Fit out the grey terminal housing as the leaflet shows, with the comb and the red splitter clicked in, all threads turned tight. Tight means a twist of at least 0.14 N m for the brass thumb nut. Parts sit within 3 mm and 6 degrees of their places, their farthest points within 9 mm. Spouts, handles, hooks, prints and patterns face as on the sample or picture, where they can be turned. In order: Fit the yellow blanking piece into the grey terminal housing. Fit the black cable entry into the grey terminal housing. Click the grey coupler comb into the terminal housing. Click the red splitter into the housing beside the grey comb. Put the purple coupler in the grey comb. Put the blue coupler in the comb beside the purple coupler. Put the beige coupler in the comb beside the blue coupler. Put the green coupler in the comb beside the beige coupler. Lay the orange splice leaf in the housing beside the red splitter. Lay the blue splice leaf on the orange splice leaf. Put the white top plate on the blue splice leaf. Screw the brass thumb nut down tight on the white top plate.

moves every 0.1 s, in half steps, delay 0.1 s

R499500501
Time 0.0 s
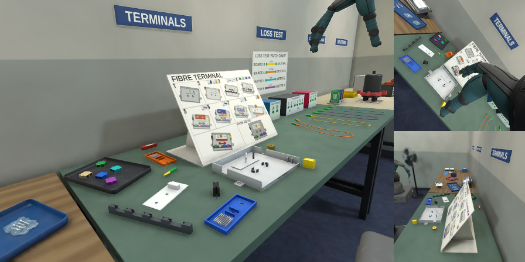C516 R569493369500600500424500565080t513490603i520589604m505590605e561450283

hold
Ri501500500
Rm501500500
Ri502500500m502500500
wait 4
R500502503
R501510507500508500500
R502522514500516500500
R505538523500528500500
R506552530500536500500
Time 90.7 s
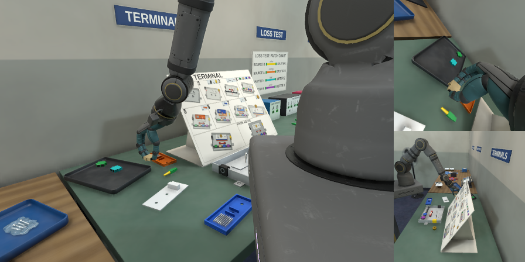C516 R466557400499600500421499561021t513523604i520556605m505557605e514445355

R652500490499526499500
R652500492499524499500
R652500495499522499500
R653500500499518499500
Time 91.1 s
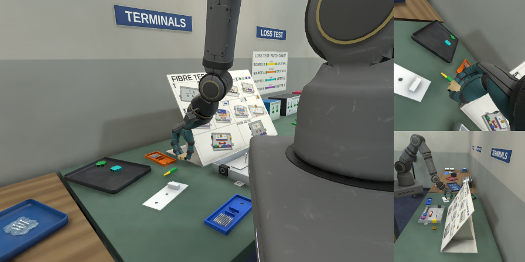C516 R490557398499600500430499571021t513523604i520556605m505557605e520439352

R651500504
R651500507499508501500
R651500509
R650502499
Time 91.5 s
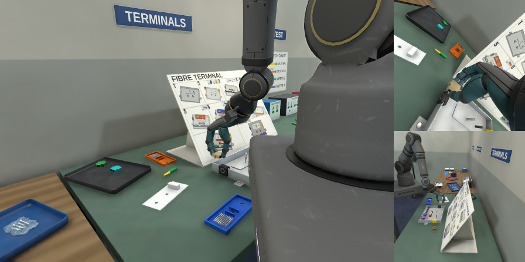C516 R514557399499600500435500576021t513523604i520556605m505557605e529437354

R648504485
R634512471
R613524463
R579534467
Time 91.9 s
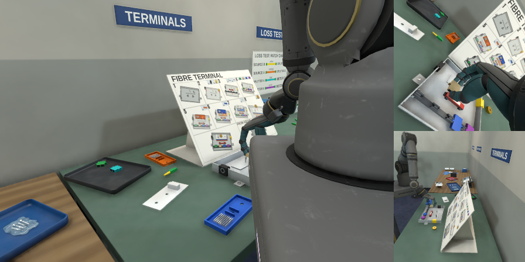C516 R536558397498600499435499576021t513523604i520556605m505557605e539438357

R546538479
R520532489
hold
hold
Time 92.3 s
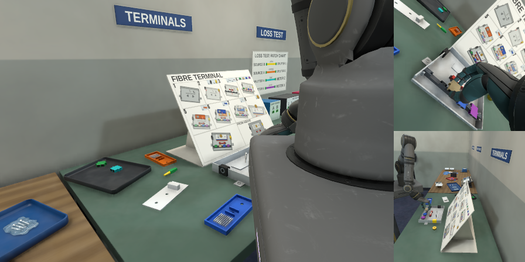C516 R544564393498600499435500576021t513523604i520556605m505557605e543442363

hold
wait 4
R497502500
hold
R499506499500502500500
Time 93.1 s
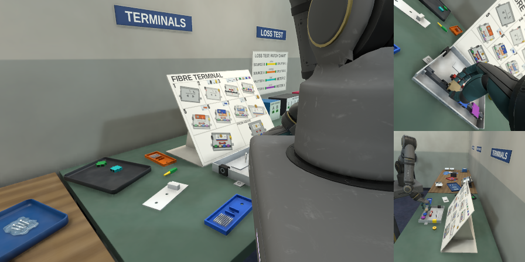C516 R544564393499600499435500576021t513523604i520556605m505557605e543443364

R500506500
R500508500
R499510501
R497514500
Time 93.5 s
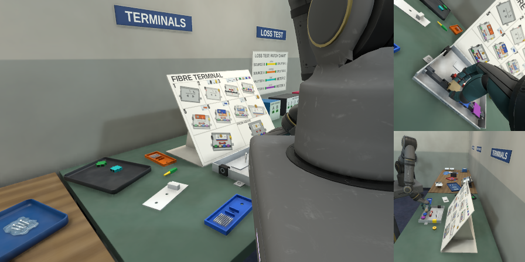C516 R544566393498600499436500577021t513523604i520556605m505557605e543444364

R497514500
R499516499
R499516499
hold
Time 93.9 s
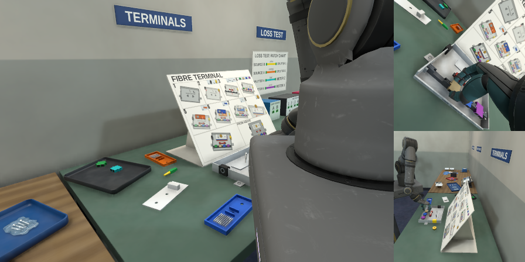C516 R544568393498600499436500577021t513523604i520556605m505557605e543446366

R497510500
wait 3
R499504499t501508498i499496499m500497499
R499500499t500501500i500500501m500500501
Rt500499500i500501500m500501500
Rt500499500i500502500m500502500
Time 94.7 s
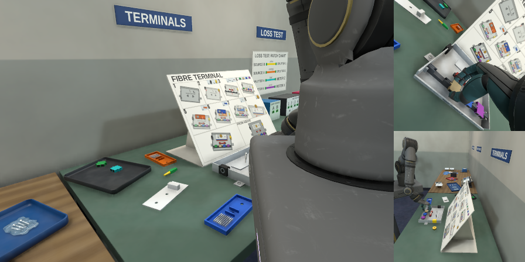C516 R544568393498600499436499577022t513522604i520556606m505557605e543446366

Rt500498500i500502500m500502500
Rt500497500i500503500m500503500
Rt500495500i500505500m500505500
R499498501t500496500m500504500
hold
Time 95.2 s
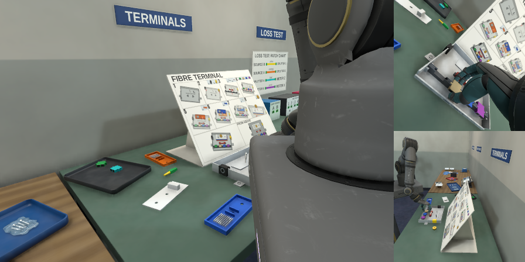C516 R544568393499600499436500577029t512518604i520560606m506560605e543446367

R499494501
R499476501
R491456503t500498500i500502499m500502500
R466444516
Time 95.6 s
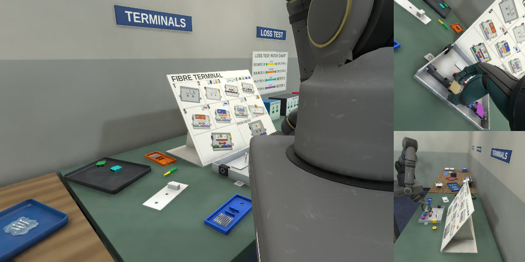C516 R544567393498600499436500577034t512516604i520563606m506563605e543446366

R432446530i500502500
R397460536
R370476534
R355488518
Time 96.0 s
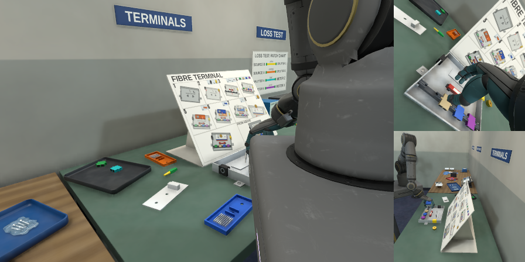C516 R536559397499600499436500577038t512514604i520565605m506565605e540439359

R349494502
R346496493501502499500
R346498491501504499500
R346500493500510500500
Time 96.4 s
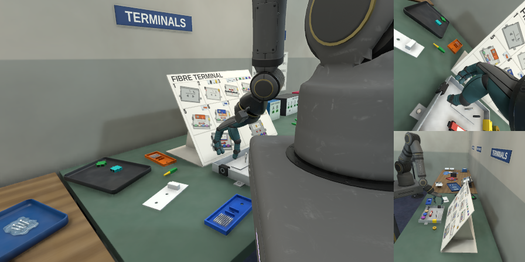C516 R514558399499600499436500577038t512514604i520565606m506565605e530437355

R346504496501514501500
R347506500501518501500
R346508502501520501500
R346508505500522500500
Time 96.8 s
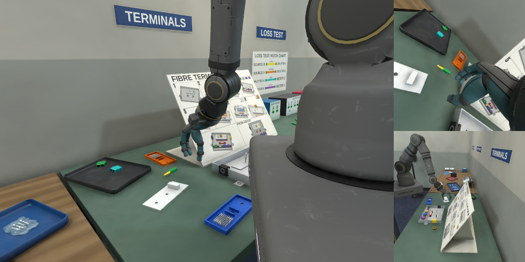C516 R490558399499600500441500581038t512514604i520565606m506565605e517439350

R347508506500524500500
R346506507500526500500
R346506507501526501500
R346506507501524501500
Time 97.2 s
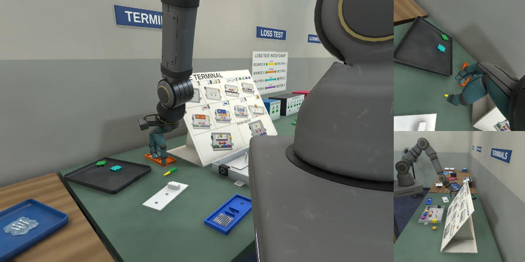C516 R467560400500600499452500588038t512514604i520565606m506565605e501446342

R346506507501524501500
R344506509501524501500
R343506507503524500500
R347506506503522500500
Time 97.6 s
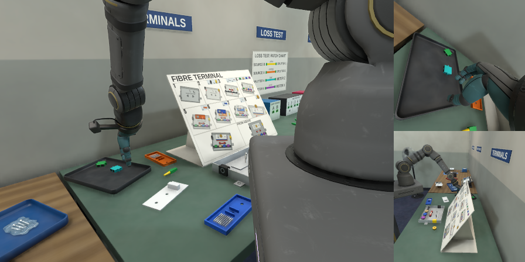C516 R444561402500600499464501593038t512514604i520565606m506565605e486460330

R354506505503520500500
R374506503501518501500
R400506501501514501500
R435504498501510501500
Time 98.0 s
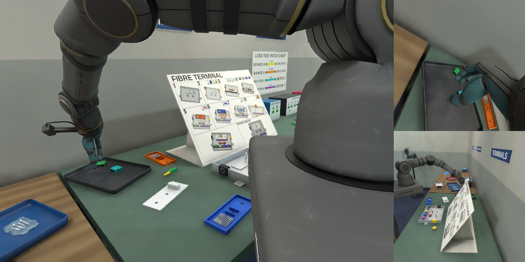C516 R421562403500600500476500597038t512514604i520565606m506565605e479482327

hold
hold
hold
hold
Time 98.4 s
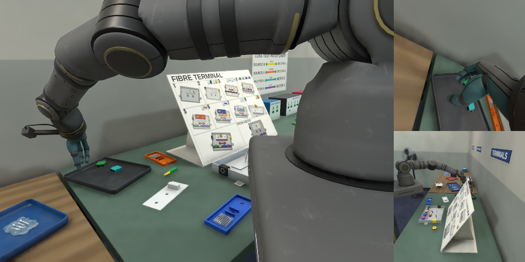C516 R413563403500600501480499598038t512514604i520565606m506565605e479490332

hold
B500499500
B500490500
B499475500
B498461500
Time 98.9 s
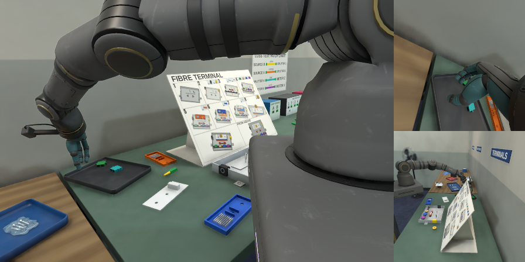C516 R413562404499600501480499598038t512514604i520565606m506565605e480490333

B498456500
R501500501 B499462500
B499477500
hold
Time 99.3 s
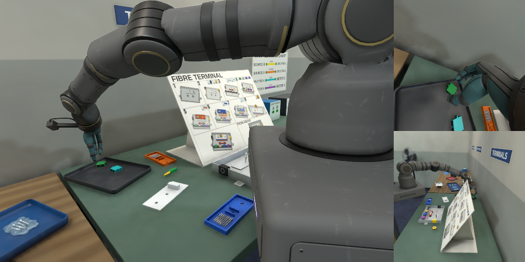C516 R417563421499600500480499598038t512514604i520565606m506565605e483490349

hold
hold
hold
hold
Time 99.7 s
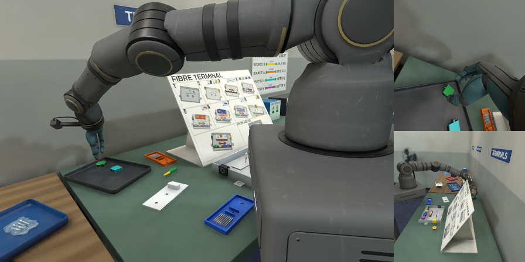C516 R417562422499600501480499598038t512514604i520565606m506565605e484490350

hold
hold
R500500508507500502500
R499502517515500502500
R499504525523500504500
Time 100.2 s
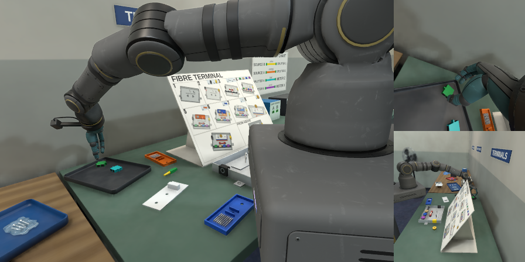C516 R417562422499600501480499598038t512514604i520565606m506565605e484491350

R499506528527500505500
R499510528524500505500
R499514520518500505500
R498520513511500503500
